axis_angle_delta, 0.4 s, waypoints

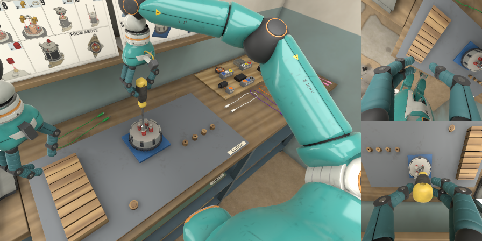R 564 -91 317, 0 0 -100, -6 100 0, 31, tips 0 -24 146, 12 27 147, -12 22 146. L 479 209 292, 0 0 -100, 50 -87 0, 30, tips 0 24 145, 12 -23 147, -12 -23 147. Base. Camera 130 133 692, 50 -47 -73, -60 -79 9

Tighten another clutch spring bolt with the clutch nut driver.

right position: 0.1 0.1 0.0; rotation: 0.00 0.01 1.00 54.1; gripper: 4.2; thumb: 0.0 -0.6 0.0; index: 0.0 0.3 0.0; middle: 0.0 0.6 0.1
left position: 0.0 0.0 0.0; gripper: 3.0; thumb: 0.0 0.0 0.0; index: 0.0 0.1 0.0
